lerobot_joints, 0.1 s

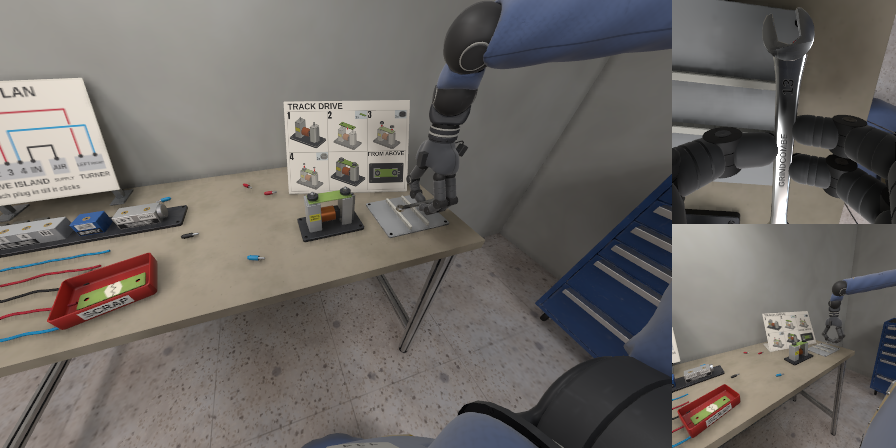R joints 151 54 -137 128 -77 30 -34, 558 -376 78, -4 0 -100, -99 -11 4, 7, tips 0 -16 157, 15 14 159, -15 14 159. Torso joints 457. Base. Head -14 40. Camera 136 -27 432, 74 -18 -64, -24 -97 0
{"j1.pos": 150.8, "j2.pos": 54.3, "j3.pos": -137.5, "j4.pos": 127.7, "j5.pos": -77.3, "j6.pos": 30.1, "j7.pos": -34.3, "grip.pos": 5, "thumb_x.pos": 0.0, "thumb_y.pos": -15.5, "thumb_z.pos": 157.3, "index_x.pos": 15.2, "index_y.pos": 14.2, "index_z.pos": 159.4, "middle_x.pos": -15.2, "middle_y.pos": 13.8, "middle_z.pos": 159.4, "t1.pos": 456.9, "forward.pos": 0.0, "left.pos": 0.0, "turn_left.pos": 0.0, "pan.pos": -14.1, "tilt.pos": 39.9}

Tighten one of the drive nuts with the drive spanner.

{"j1.pos": 153.8, "j2.pos": 52.7, "j3.pos": -137.0, "j4.pos": 126.1, "j5.pos": -78.9, "j6.pos": 34.0, "j7.pos": -53.1, "grip.pos": 0, "thumb_x.pos": 0.0, "thumb_y.pos": 1.2, "thumb_z.pos": 146.8, "index_x.pos": 15.2, "index_y.pos": 0.5, "index_z.pos": 151.6, "middle_x.pos": -15.2, "middle_y.pos": -1.1, "middle_z.pos": 151.2, "t1.pos": 457.0, "forward.pos": 0.0, "left.pos": 0.0, "turn_left.pos": 0.0, "pan.pos": -14.1, "tilt.pos": 39.9}
